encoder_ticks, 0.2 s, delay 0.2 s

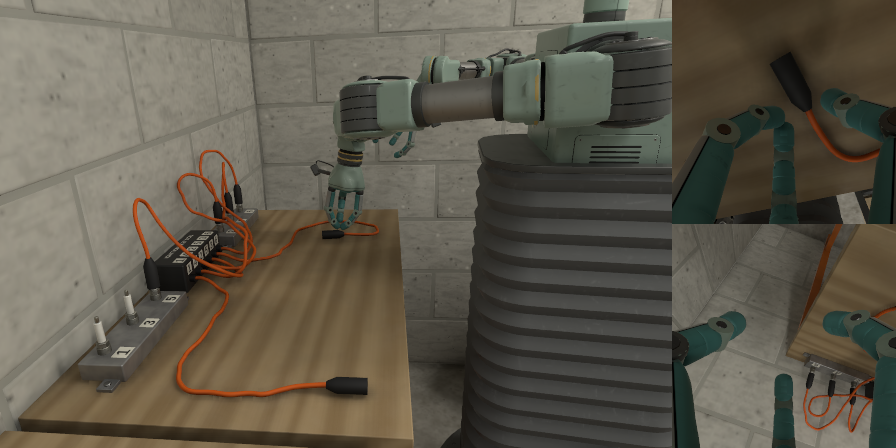R joints 82 86 -81 134 88 -89 -5, 433 -421 187, 54 -10 -84, 14 99 -3, 70, tips 0 -43 147, 37 22 147, -37 21 147. L joints 85 -8 -103 71 107 -93 -145, 516 -119 47, 17 5 -98, 25 -97 0, 23, tips 0 41 146, 7 -4 147, -7 -4 147. Torso joints 407. Base. Camera 270 898 425, 23 -91 -34, -97 -23 -4
2986,3030,1131,3574,3050,1034,1992,70,0,-43,147,37,22,147,-37,21,147,3017,1954,880,2857,3263,986,397,23,0,41,146,7,-4,147,-7,-4,147,407,0,0,2048

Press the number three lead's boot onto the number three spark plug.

2986,3030,1131,3574,3050,1035,1992,70,0,-43,147,37,22,147,-37,21,147,2984,1948,872,2836,3229,1005,384,3,0,36,146,3,-2,147,-3,-2,147,407,0,0,2048
